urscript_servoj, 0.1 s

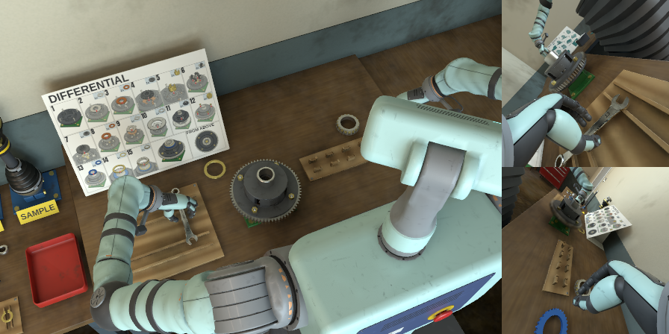R joints 32 83 -51 100 127 -47 -43, 418 -348 133, 1 2 -100, 50 86 2, 0, tips 13 30 105, 14 48 105, 5 37 63. L joints 26 50 -33 80 121 -84 -58, 413 272 32, -3 -7 -100, 2 100 -7, 26, tips 13 -20 104, 18 -58 105, 3 -58 105. Torso joints 328. Base. Camera -173 298 1180, 49 -18 -85, -37 -93 -1
servoj([0.5600, 1.4533, -0.8849, 1.7487, 2.2172, -0.8195, -0.7500]) # right
rq_move(255) # right
set_thumb([0.013, 0.030, 0.105]) # right
set_index([0.014, 0.048, 0.105]) # right
set_middle([0.005, 0.037, 0.063]) # right
servoj([0.4485, 0.8752, -0.5777, 1.3918, 2.1191, -1.4669, -1.0152]) # left
rq_move(174) # left
set_thumb([0.013, -0.020, 0.104]) # left
set_index([0.018, -0.058, 0.105]) # left
set_middle([0.003, -0.058, 0.105]) # left
set_torso([0.328])
set_base([0.000, 0.000, 0.0000])

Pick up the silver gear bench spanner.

set_index([0.013, 0.047, 0.106]) # right
servoj([0.4470, 0.8640, -0.5800, 1.3772, 2.1126, -1.4658, -1.0287]) # left
rq_move(173) # left
set_base([0.000, 0.000, 0.0003])
